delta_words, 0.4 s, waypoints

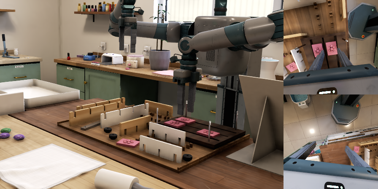R -73 151 1836, 0 100 0, 46 0 -89, 128. L 184 346 1336, -1 100 0, 69 1 72, 56. Base. Camera 425, 1 21 98, 100 -3 0

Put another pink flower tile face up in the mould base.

R right 0 L left 44 up 23 near 96 cw 27
